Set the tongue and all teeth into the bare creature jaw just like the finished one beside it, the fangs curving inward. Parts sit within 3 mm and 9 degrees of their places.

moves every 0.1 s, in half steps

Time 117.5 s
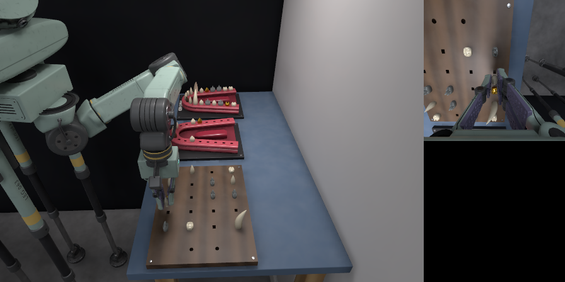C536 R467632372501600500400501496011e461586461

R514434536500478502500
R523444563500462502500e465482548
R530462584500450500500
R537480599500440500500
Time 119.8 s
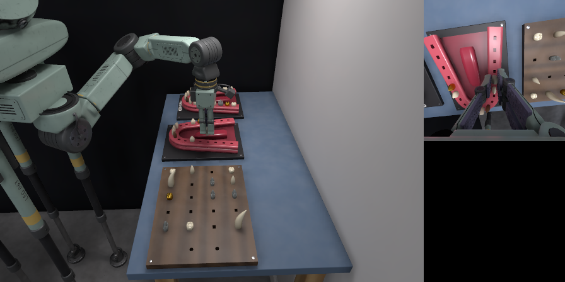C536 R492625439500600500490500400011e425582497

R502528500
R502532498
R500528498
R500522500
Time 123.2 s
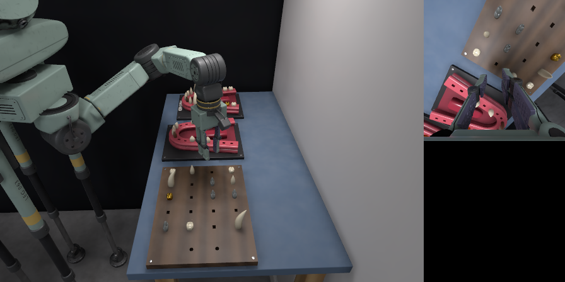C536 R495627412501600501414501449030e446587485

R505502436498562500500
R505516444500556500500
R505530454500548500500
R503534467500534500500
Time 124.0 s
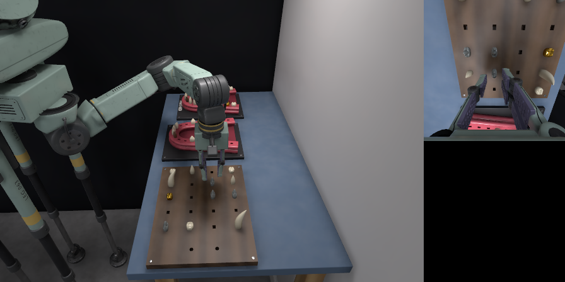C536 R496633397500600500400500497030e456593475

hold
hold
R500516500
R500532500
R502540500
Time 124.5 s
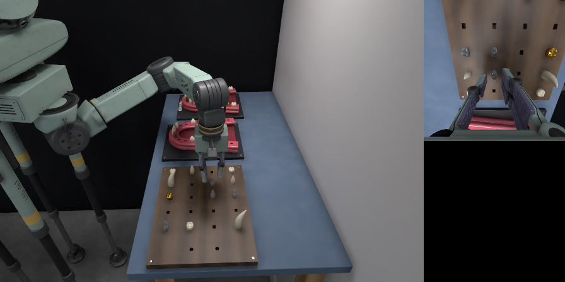C536 R496636397500600500400500497030e456595476

R502534500
R500524500
R500514500500500500470
hold
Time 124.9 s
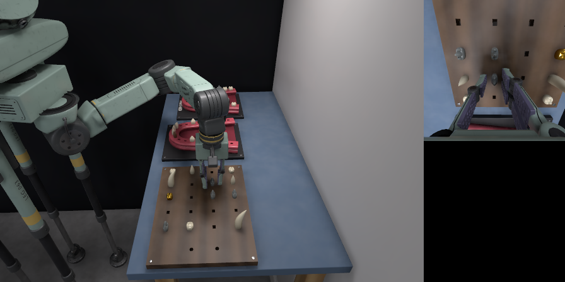C536 R496642397500600500400500496030e456597477

R500502500
hold
hold
hold
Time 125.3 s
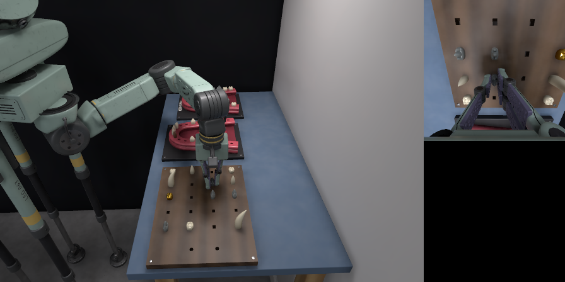C536 R496642397500600500400500496012e456597477

hold
hold
R500498500
R500484500
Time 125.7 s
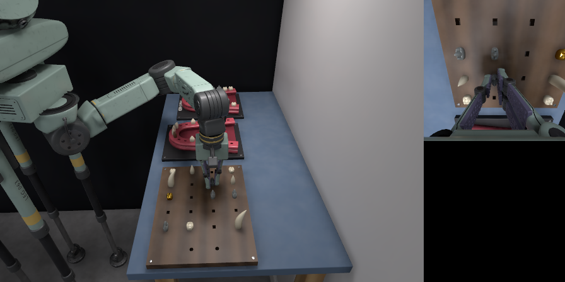C536 R496642397500600500400500496012e456597477

R501464504500502500500
R500436518500510500500e479454506
R500418539500522500500e468446515
R500426567500538500500
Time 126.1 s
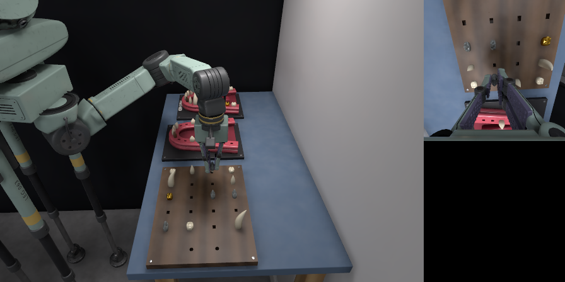C536 R496628403500600500400500507012e453590478

R503448591500550500500
R504474609500558500500e443496559
R504490616500562500500e437496560
R502498616502564500500e432492557
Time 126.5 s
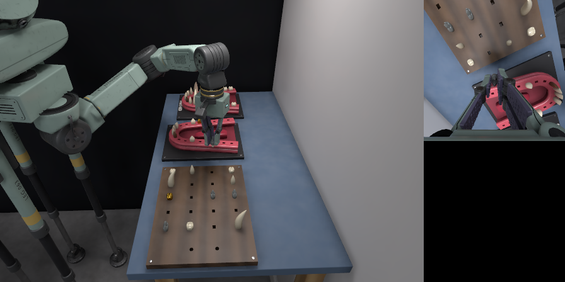C536 R497623425500600499412501547012e442589489

R501502614502566500500e439502550
R501502612502564502500e439496541
R501500614502564502500e441502539
R502498616502564500500e439492533
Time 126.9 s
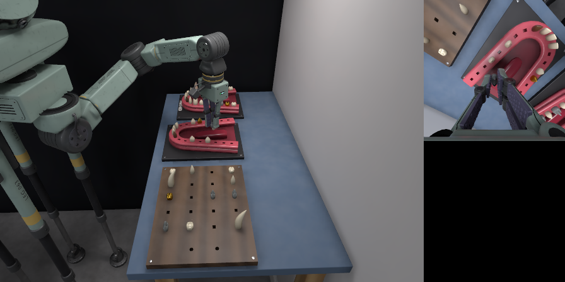C536 R497623448500600500441500581012e429589499

R503500612500564500500e447500529
R503500602502558500500e451490520
R501502585502548500500e462492514
R500506561502534500500
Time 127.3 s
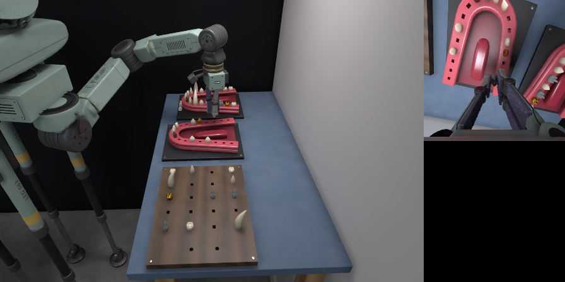C536 R498623468500600500475500597012e419588503

R502510540500524500500
R502510518500512500500
hold
R500500500
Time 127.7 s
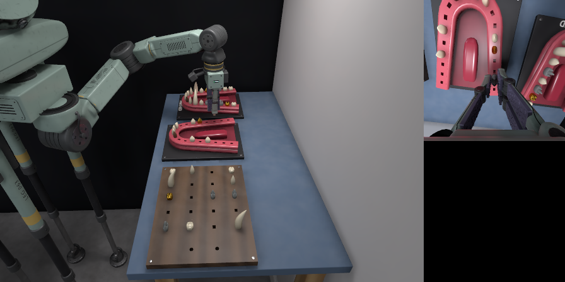C536 R498625471500600500482500598012e418590505

hold
hold
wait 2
R500512500
R500526500502500502500
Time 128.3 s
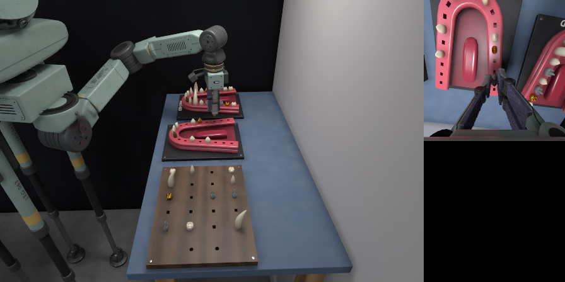C536 R498626472500600500482500598012e418590505

R500532500
R500528498
R500522500
R500518500
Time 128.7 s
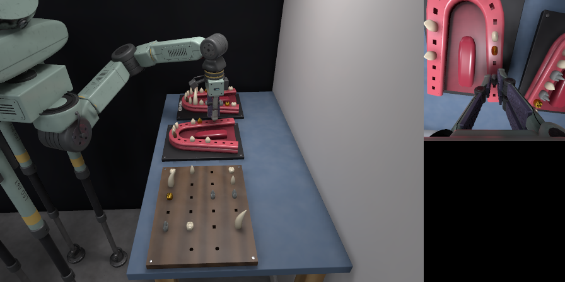C536 R498632471499600501482499598012e418593506

R500512500
hold
hold
hold
R500506500
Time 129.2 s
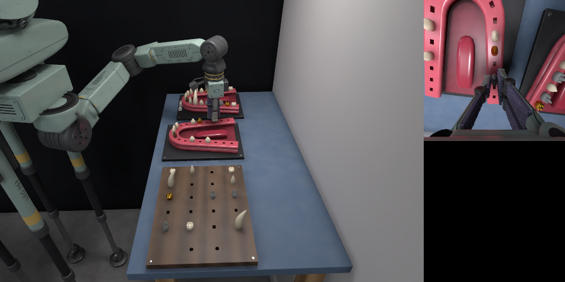C536 R498633471499600501482499598012e418594506

R500512500
R500512500
R500508500500500500518
hold
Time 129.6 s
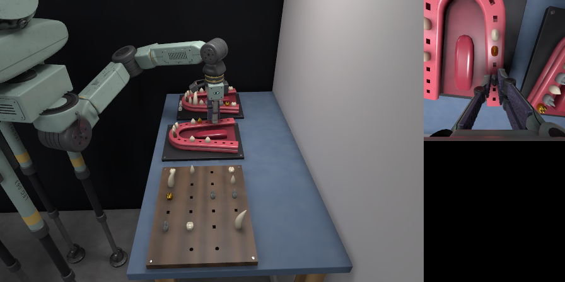C536 R498635471499600501482499598016e418595506

hold
hold
hold
hold
R500498500
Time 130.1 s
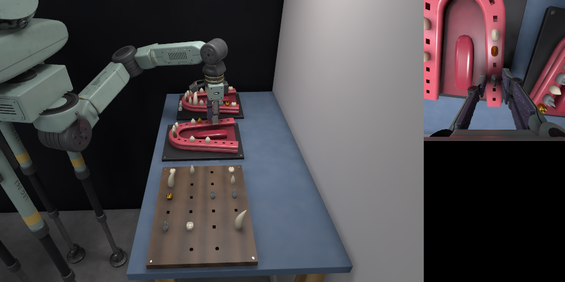C536 R498635471499600501482499598030e418595506

R500492500
R500482500
R500468500
R500458500
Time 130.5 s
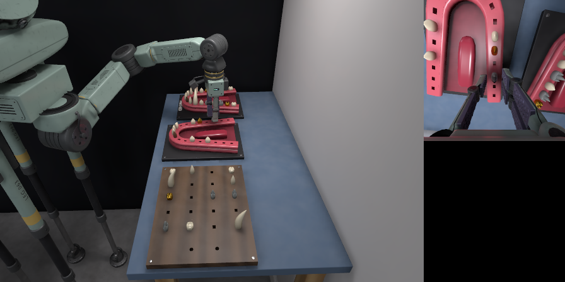C536 R498631471499600501482499598030e418593506

R500462500
R499472496500498500500
R500486480500490500500
R501494455500478500500
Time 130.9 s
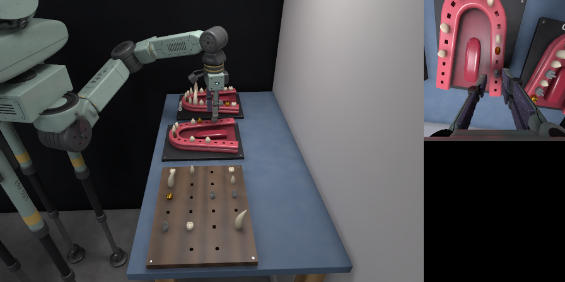C536 R498625469499600501478499597030e419590504

R500500420500462500500
R498502392500450500500e529466472
R499502376500442500500
R497500370500438498500
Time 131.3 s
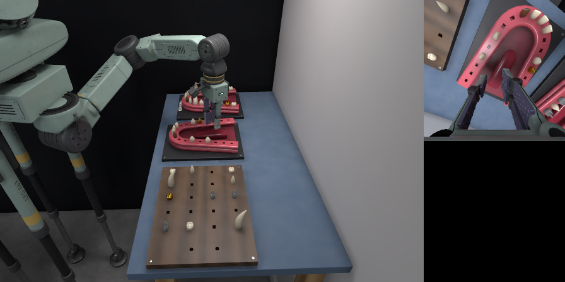C536 R498626447499600501445499583030e425584499

R498500364498436498500e558478453
R498500364498436498500e567492451
R500500363498436500500e578506445
R499502365498434500500e574500435
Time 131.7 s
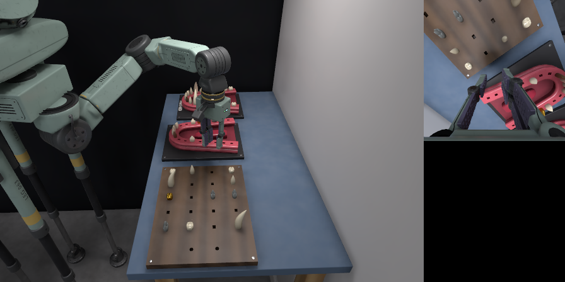C536 R497626419499600501414499551030e438580488

R499510365498434498500e574508432
R497518368500436498500e568506426
R498528382500444498500e567520431
R500534402498452500500e553518440
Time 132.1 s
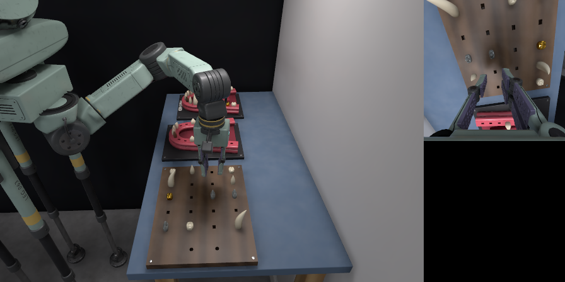C536 R496630393500600501401500511030e452582473

R499528429498466500500e536512456
R501518455498478498500
R499508478498488498500
hold
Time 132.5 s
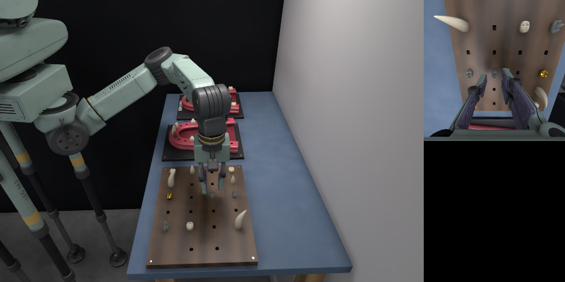C536 R496633385500600500400500496030e458583466

hold
hold
hold
R502516502
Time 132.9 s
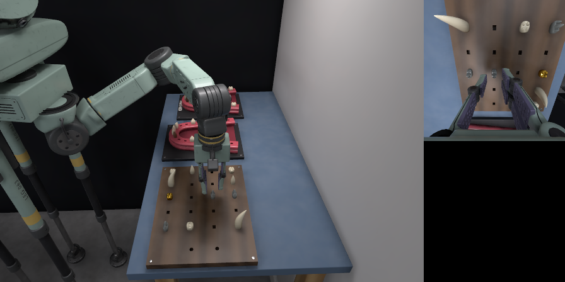C536 R496633385500600500400500496030e458583466

R502534502
R500540502
R500534500
R500522500
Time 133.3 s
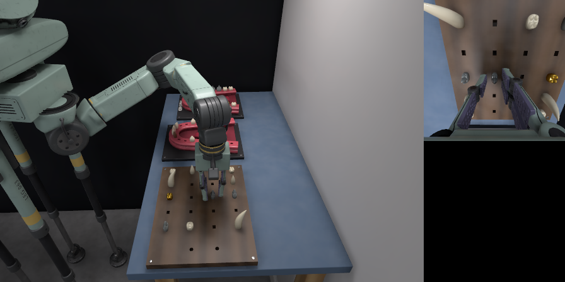C536 R496641385500600500400500496030e458586467

R500514500500500500470
R500506500
hold
hold
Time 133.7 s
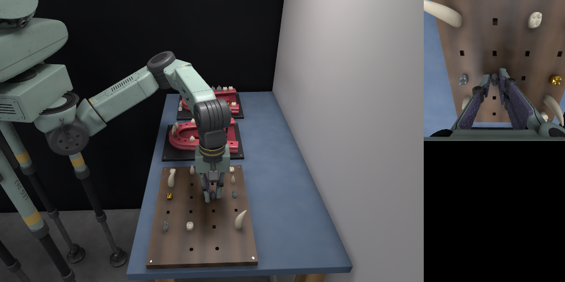C536 R497642385500600500400500496013e459587467

hold
hold
hold
hold
R500498500
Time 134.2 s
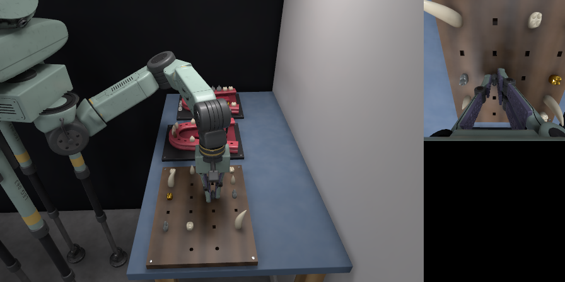C536 R497642385500600500400500496012e459587467

R500488500
R500474500
R500456500
R500442502502502500500
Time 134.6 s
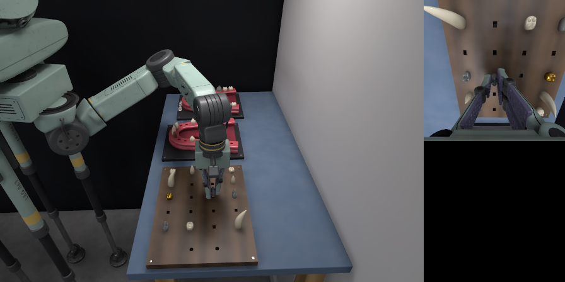C536 R497637385500600500400500496012e458585467

R498434521502510500500
R497434546500522500500
R494448579500538500500
R493464606500550500500
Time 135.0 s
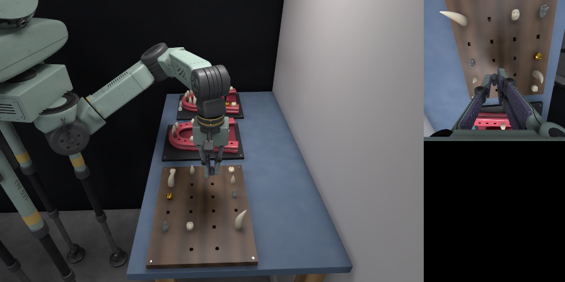C536 R496624393501600500401501511012e453582471

R491482624500558502500
R491494633502562502500
R491500633502564502500e432522577
R491502633502564502500e421508572
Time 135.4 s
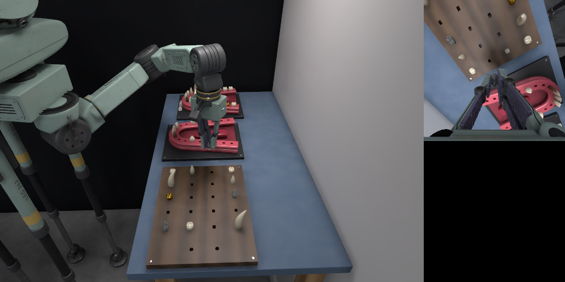C536 R494622420500600500414501552012e442588489

R489500635502564500500e413496565
R490500631502564500500e420506558
R491500633502566500500e420500547
R490504631500564502500e422498539
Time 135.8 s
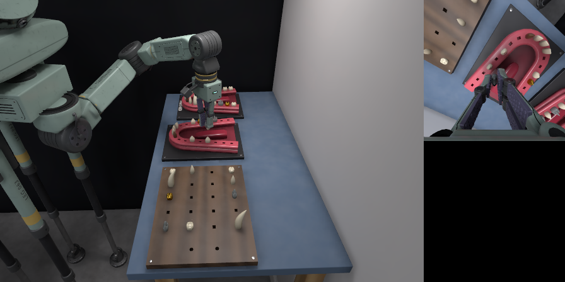C536 R492622447501600500446501584012e425589501

R492508616502556502500e432494528
R494512597502548500500e452512524
R496514568502536500500e471518518
R497512544500522500500e477502509
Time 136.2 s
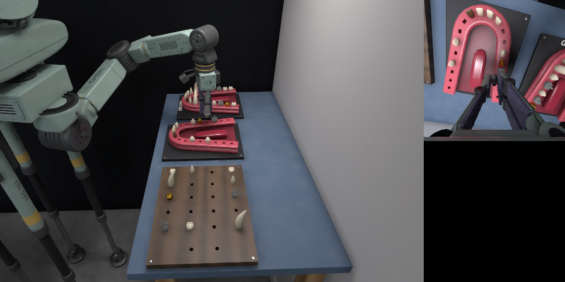C536 R491624467500600499477501597012e414590506

R499506523502510500500
R499502506502504500500
hold
hold
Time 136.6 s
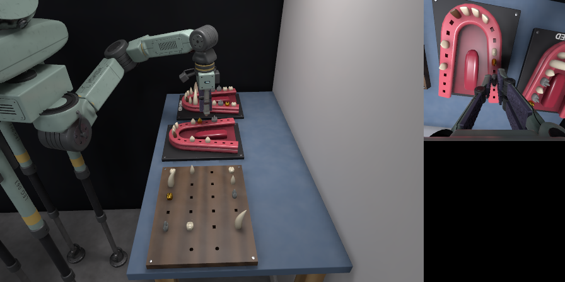C536 R491625470500600500483500598012e412589507

hold
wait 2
R502514500
R502526502
R500532502
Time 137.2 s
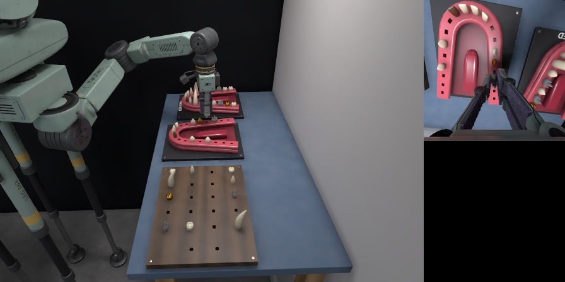C536 R491627470500600500482500598012e412591507

R498528500
R500522498
R502518500
R500512500
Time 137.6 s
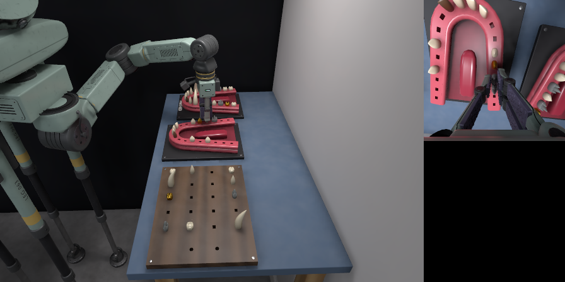C536 R491632470500600500482500598012e412593508

hold
R500500500
hold
R500500500
R500506500
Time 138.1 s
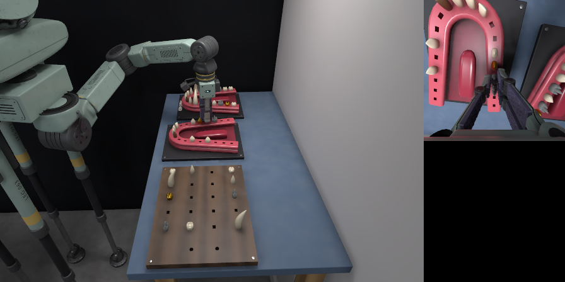C536 R491633470500600500482500598012e412594508

R500512500
R500512500
R500508500500500500518
hold
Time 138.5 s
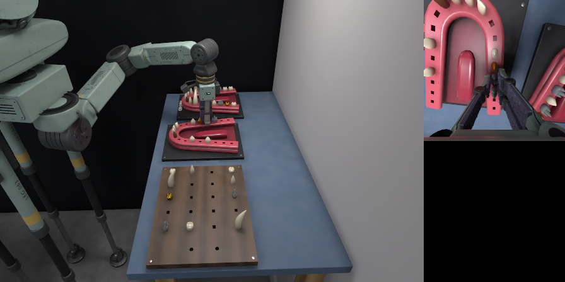C536 R491635470500600500482500598015e412595509

hold
hold
hold
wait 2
R500492500
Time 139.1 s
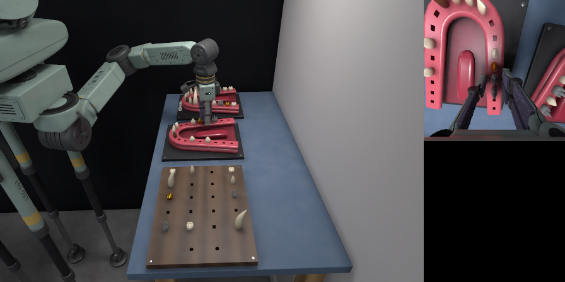C536 R491635470500600500482500598030e412595509

R500482500
R500468500
R500458500
R500462500
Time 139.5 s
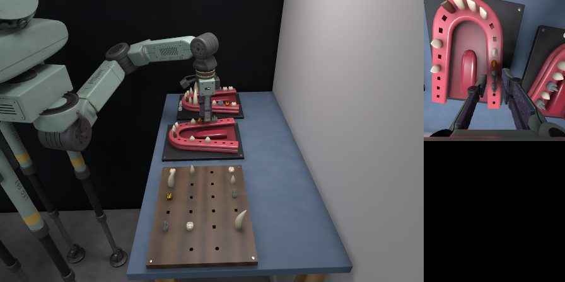C536 R491629470500600500482500598030e412592508

R501474496500498500500
R504488479500490502500
R511494457500478500500
R521500424500462500500
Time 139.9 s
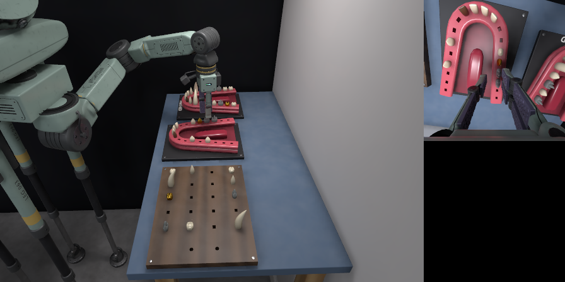C536 R492625466500600500475500597030e415589506

R527500394500450500500e553462462
R529500375500442500500e563454450
R530500369500438500500e570462443
R532500371498436498500e580488442
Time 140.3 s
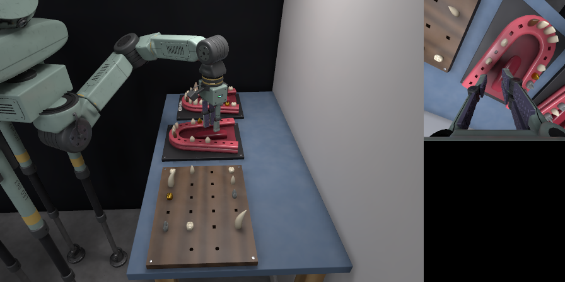C536 R497625443499600501440499580030e427581496

R533500366498434498500e585496437
R532500371498436498500e586506433
R531502367500434498500e583498419
R532512371500436500500e581512418
